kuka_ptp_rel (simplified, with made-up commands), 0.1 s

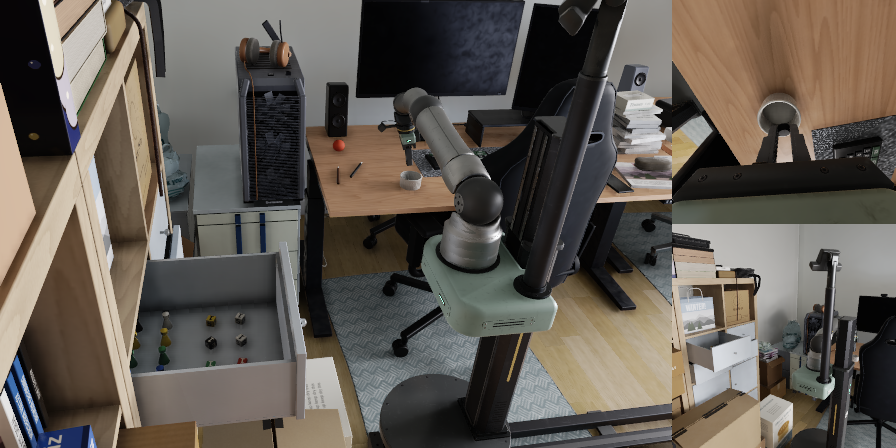R joints 84 73 -21 42 10 68 -87, -14 -710 820, -19 3 -98, -14 -99 0, 17. Torso joints 516. Base. Camera 624 1148 1770, -17 -83 -54, -98 17 4

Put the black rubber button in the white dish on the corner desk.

PTP_REL {A1 0.12, A2 0.19, A3 0.03, A4 1.65, A5 0.01, A6 -1.97, A7 -0.07}
GRIP(12.4)
